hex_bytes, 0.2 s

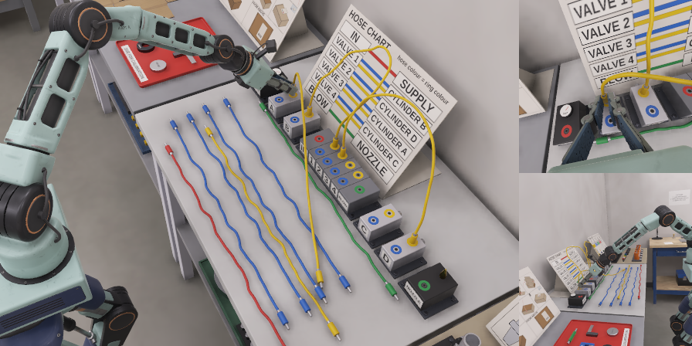R 81 1034 1191, 65 69 32, 45 0 -89, 12. Base. Camera 1121, 0 76 65, 100 0 0

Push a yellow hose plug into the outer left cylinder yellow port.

7D58058367FA7C37F7FFF800800800
